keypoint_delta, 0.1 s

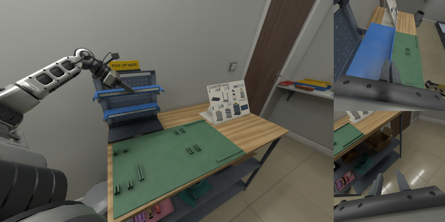R 525 392 -27, 13 67 73, 99 0 -17, 35. L -172 183 519, 67 69 28, 37 2 -93, 4. Base. Head 35 30. Camera 516, 0 50 87, 100 0 0

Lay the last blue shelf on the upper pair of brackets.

R500500500 L487501535497500506500500498 B500500500 E499500
